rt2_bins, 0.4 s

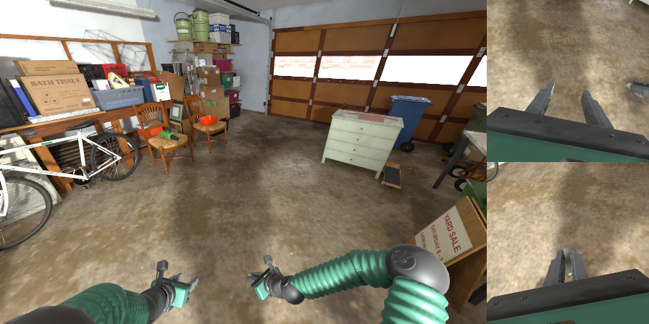R 516 -123 732, 58 33 -74, 50 -87 0, 13. L 502 123 827, 62 -25 -74, -38 -92 0, 54. Base. Head -10 30. Camera 121 -17 1526, 85 -15 -50, -17 -98 0

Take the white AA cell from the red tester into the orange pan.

0 128 128 128 128 128 128 255 128 128 128 128 128 128 131 230 128 128 128 128
